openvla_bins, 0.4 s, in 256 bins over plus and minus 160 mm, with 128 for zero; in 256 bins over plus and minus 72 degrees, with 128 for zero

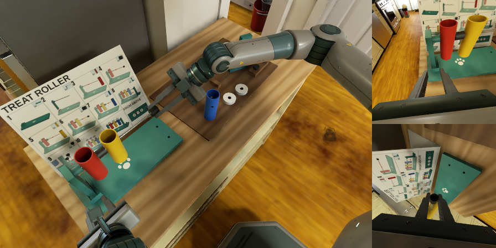R -101 -46 722, -74 55 38, 62 78 10, 25. L -245 230 606, -54 -7 84, 69 -61 39, 40. Base. Camera 1623, 0 -54 -84

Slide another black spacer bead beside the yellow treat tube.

101 152 113 128 128 128 0 128 128 128 128 128 128 79 128 128 128
